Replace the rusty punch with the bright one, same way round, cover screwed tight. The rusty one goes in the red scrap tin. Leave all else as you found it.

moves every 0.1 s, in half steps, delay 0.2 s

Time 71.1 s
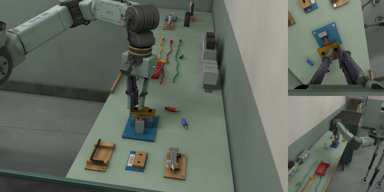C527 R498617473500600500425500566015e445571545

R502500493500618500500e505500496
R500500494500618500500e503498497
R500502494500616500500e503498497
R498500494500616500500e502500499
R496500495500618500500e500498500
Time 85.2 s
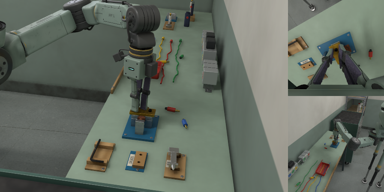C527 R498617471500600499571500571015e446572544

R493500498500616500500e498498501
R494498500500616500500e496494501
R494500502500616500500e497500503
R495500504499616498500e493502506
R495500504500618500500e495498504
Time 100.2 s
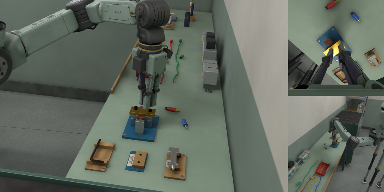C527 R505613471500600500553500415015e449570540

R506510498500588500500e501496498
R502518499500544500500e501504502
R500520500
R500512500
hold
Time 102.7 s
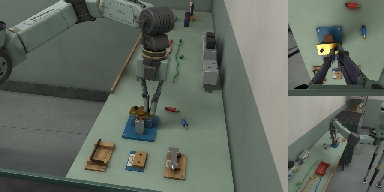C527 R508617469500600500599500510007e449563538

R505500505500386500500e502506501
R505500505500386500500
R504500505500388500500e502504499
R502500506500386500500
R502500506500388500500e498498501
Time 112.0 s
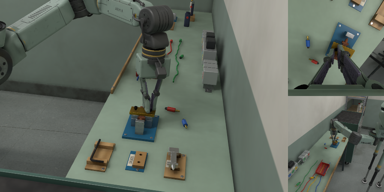C527 R507617472500600500403500474008e446560539

hold
R500500500500522500500
R502500501500568500500e507520504
R506500500500602500500
R508500500500612500500e515534502
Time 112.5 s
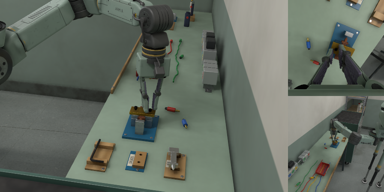C527 R507616472500600500400500507015e447562539

R506500498500616500500e515532500
R505500496500618500500
R505500495500614500500e516530498
R503502495502616499500
R500502494502618499500e509512495
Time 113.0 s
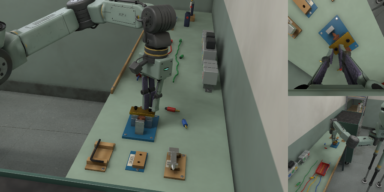C527 R509616471500600499449501586015e451571539

R500502492500618500500e503492495
R498500494500616500500e503498497
R498500494500618500500e507508496
R496500495500618500500e503496495
R495500495500618500500e500500500
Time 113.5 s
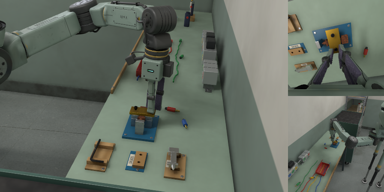C527 R509617470500600500553500585015e453573539

R493500498500614500500e500502500
R495500497500616500500e496494501
R494500500500618500500e499502502
R494500502500616500500e497500503
R495502504500616500500e495496504
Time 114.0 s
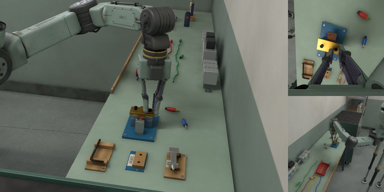C527 R507616469500600500600500491015e452573539

R495500504500616500500e497506505
R495500504500618500500e491494507
R497500505500616500500e495496504
R498498507500618500500e499510504
R500500506500616500500e497500503
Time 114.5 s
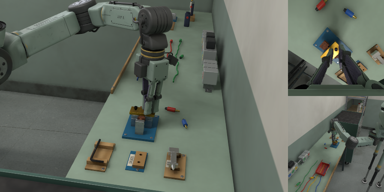C527 R506617470500600500538500408015e451572540

R502502506500594500500e493492504
R501500502500550500500
R500500500
hold
hold
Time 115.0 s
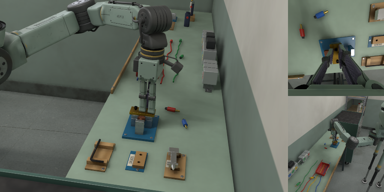C527 R506617471500600500474500403015e450572540

hold
hold
R500502500
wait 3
R500500500500500500493
hold
hold
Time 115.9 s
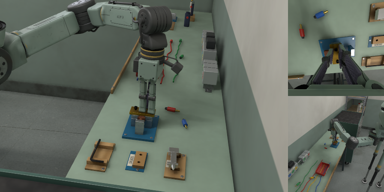C527 R506617471500600500475500403015e450572540

hold
R499500498500478500500
R499500496500434500500e495482497
R500500494500398500497e491468496
R500500494500386500500
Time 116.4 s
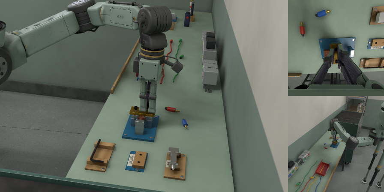C527 R506617471500600500497500400008e450571540

R503500495500386500500e493466491
R503500495500386500500e491460490
R505500496500384500500e498484494
R505500496500382500500
R506500498500384500500e503498497
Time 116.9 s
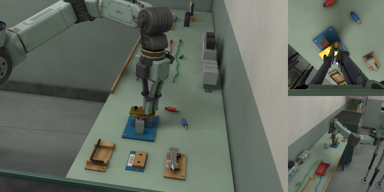C527 R507617469500600500587500451008e448563538

R506500500500386500500e506506498
R506500500500384500500
R505500503500384500500e502504499
R505500505500384500500
R504500505500384500500e501506502
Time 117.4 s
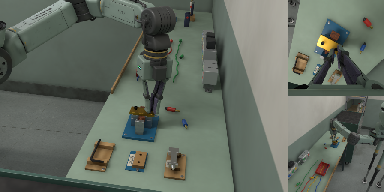C527 R508617469500600500584500554008e449563537

R502500506500382500500
R502500506500382500500e494494502
R500500506500382500500e499502502
R498500507500382500500
R497500505500382500500e497504505
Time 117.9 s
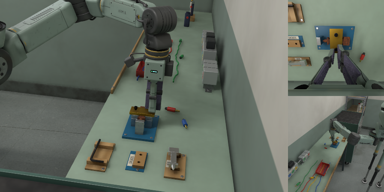C527 R509617471500600500492500600008e449563538

R495500505500384500500
R495500504500382500500e497504505
R495500504501384502500
R494500502498384501500
R494500500500384500500e495500504
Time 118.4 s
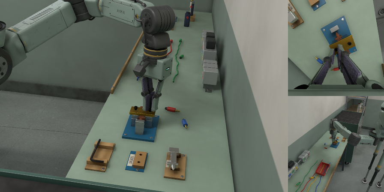C527 R508617472500600500408500538008e447562539

R494500500500404500500
R498500499500450500500
hold
R500500500
hold
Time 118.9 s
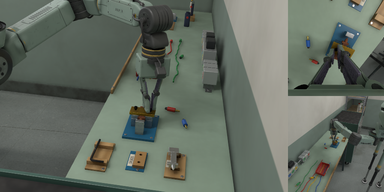C527 R507617472501600500403501474008e446561539

R500500500500500500507
hold
hold
hold
R500500500500522500500
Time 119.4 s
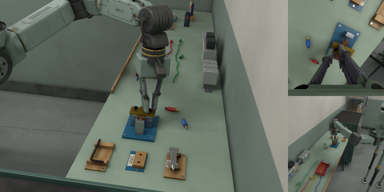C527 R507617472501600500403501474015e446561539

R504500501500568500500
R506502500500602500500
R506502498501614502500e517536502
R505500496500616500500
R505498495500618500500e514528498
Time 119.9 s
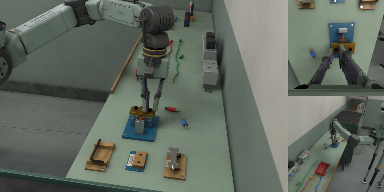C527 R508617472500600500407500538015e449568540

R505500495500614500500
R503500495502616499500e507506496
R501502496502616499500e501490496
R500500494500616500500e503502497
R500500494500618500500e505506496
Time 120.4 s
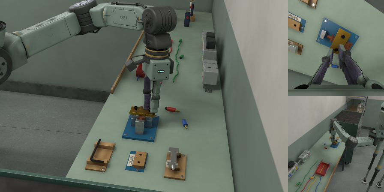C527 R509617471500600500491500600015e452572539

R498500494500616500500e501494498
R495500495500616500500e503500497
R495500495500616500500e501498498
R495500497500614500500e496494501
R495500497500614500500e501506502
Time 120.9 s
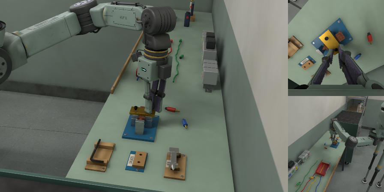C527 R508617469500600500590500544015e452573538

R494500500500616500500e497500503
R494500502500616500500e495496504
R494500502500618500500e501508502
R494500502500616500500e493498506
R495500505500616500500e493494504
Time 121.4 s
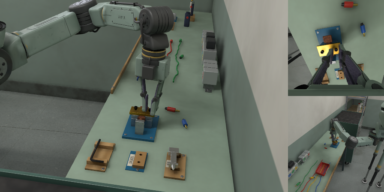C527 R506617469500600500587500450015e452573539

R498498507500614500500e495502505
R500502506500616500500e495496504
R500502506500614500500e497500503
R499500504500596500500
R501500502500550500500
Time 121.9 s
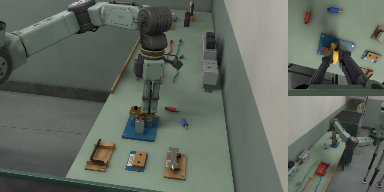C527 R506617471500600500497500400015e451572540

R500500500500514500500
hold
hold
R500500500500500500493
hold
hold
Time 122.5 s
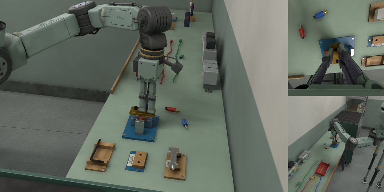C527 R506617471500600500474500403015e451574540

hold
R500500500
hold
R499500498500478500497
R499500496500432500500e494480500
R501500496500398500500e491466496
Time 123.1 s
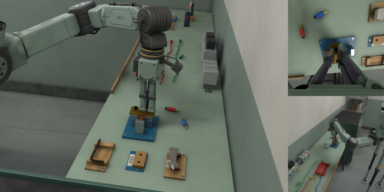C527 R506617471500600500476500403008e451574540

R501500496500384500500
R503500495500384500500e492466494
R503500495500382500500
R505500496500382500500e493462489
R506500498500386500500e500486494
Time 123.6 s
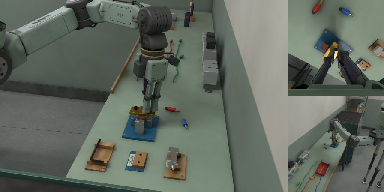C527 R506617469500600500566500425008e449565539

R506500500500384500500
R506500500500384500500
R505500503500384500500e503500497
R505500503500384500500
R504500505500382500500e502504499
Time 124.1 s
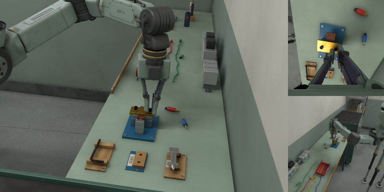C527 R508617469500600500594500534008e449562538

R504500505500384500500
R502500506501384502500e501506502
R500500506500384500500
R500500506500384500500e499502502
R498500507500382500500e499506504
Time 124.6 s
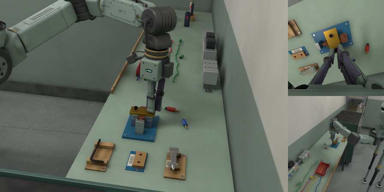C527 R509617470500600500524500597008e449562538

R498500507500384500500
R495500505500384500500e497504505
R495500505498386501500
R495500504498384501500e497506505
R492500502501382502500
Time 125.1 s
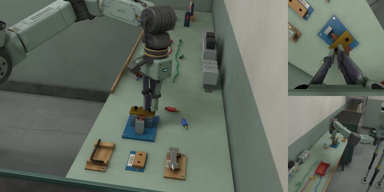C527 R508616472501600500425501566008e448563539

R494500500501382502500
R494500500500406500500
R496500501500450500500
hold
R500500500
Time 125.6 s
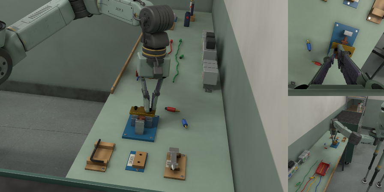C527 R507616472501600500403501476008e446559539

hold
R500500500500502500507
hold
hold
hold
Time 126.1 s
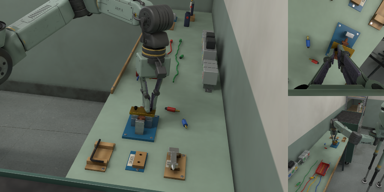C527 R507616472500600500403500474013e446559539

R502500499500522500500
R504500499500568500500e507520504
R506500498500602500500
R506500498500614500500e516536504
R506502498500616500500
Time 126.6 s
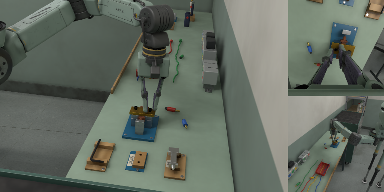C527 R508616472500600500402500518015e448564539

R506500498502618499500e515532500
R505500495500614500500
R502500493500616500500e513526496
R501502496500616500500e507510496
R500500494502616499500e499492498
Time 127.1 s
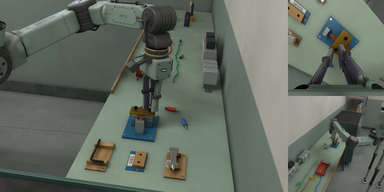C527 R509616471500600500480500598015e452573539

R498500494500618500500e503500497
R498500494500616500500e506510498
R496500495500614500500e498496501
R495500495500614500500e500500500
R495500497500618500500e500502500
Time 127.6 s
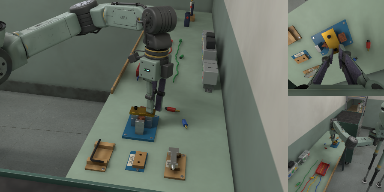C527 R508617470500600500571500571015e452572539

R495500497500616500500e496492501
R494500500500618500500
R494500500500616500500e499502502
R494502502500618500500e493492504
R495498504499616498500e495502505
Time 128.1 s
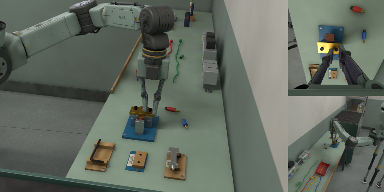C527 R507617469500600500591500459015e452573539

R495500505500614500500e493494504
R498502507500616500500e495496504
R498500507500618500500e499512504
R500500506500616500500e495498504
R499500504500596500500e494490502
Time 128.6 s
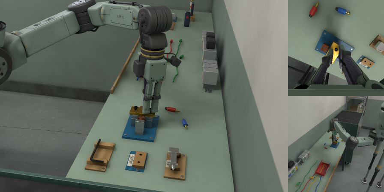C527 R506617470500600500507500400015e451573540

R499498502500550500500
R500500500
hold
hold
R500500500500500500493
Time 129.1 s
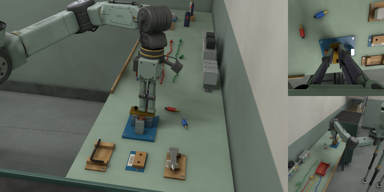C527 R506617471500600500474500403015e450572540

hold
hold
hold
R500500500500478500500
R501500496500432500500e494482500
R500500494500396500497
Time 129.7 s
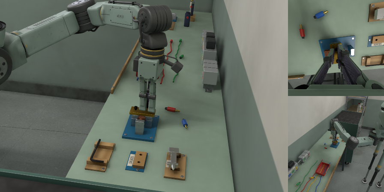C527 R506616471500600500476500403008e450572540

R502500493502386499500e492464494
R503500495500386500500
R505500496500386500500e491462490
R505500496500384500500e498480492
R506500498500382500500
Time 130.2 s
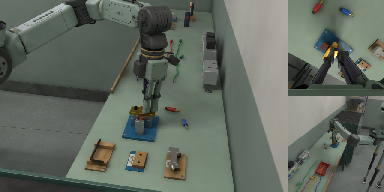C527 R506616469500600500573500432008e448563538

R506500498500384500500e503498497
R506500500502384499500e505504496
R507500502500382500500
R505500503500382500500e502504499
R505500505500384500500
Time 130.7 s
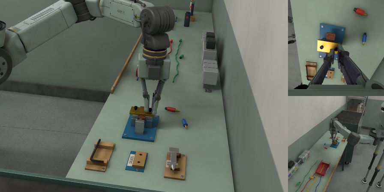C527 R508616469500600500597500524008e449562537

R504500505500384500500e501504502
R502500506500386500500
R502500506500386500500e499502502
R500500506500382500500e499504502
R498500507500386500500
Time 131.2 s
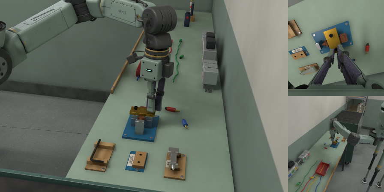C527 R509616470500600500512500599008e449563538

R497500505500384500500e499502502
R495500505500384500500
R495500504500384500500e497506505
R495500504500384500500
R494500502498384501500e494494502
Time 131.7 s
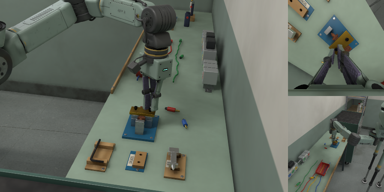C527 R508616472501600500418500557008e448563539

R494500500498384501500e497498503
R496500499500404500500
R498498501500450500500
R498496501
hold
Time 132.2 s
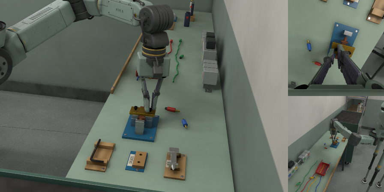C527 R507616472500600500403500474008e446561539

hold
hold
R500500500500500500538
hold
hold
hold
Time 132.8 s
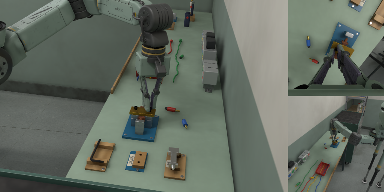C527 R507616472500600500403500474009e446561539

hold
hold
hold
hold
R499498498500512500500
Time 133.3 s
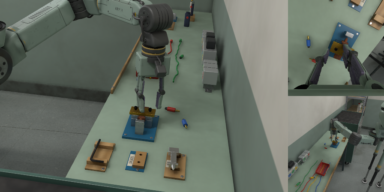C527 R507616472501600500403500474046e446561539

R498490499500534500500
R496488499500560500500
R494492500500582500500e507522504
R491498498501596502500e507524504
R491500498500602500500e509530504
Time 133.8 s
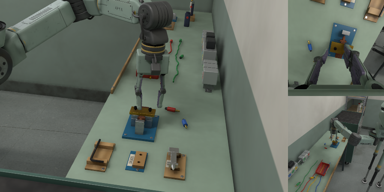C527 R506614472501600500400501506046e447564540

R491502498500602500500e509530504
R491500498500600500500e507528504
R491500498502602499500e501506502
R494500500502604499500e496494501
R494504500500596500500
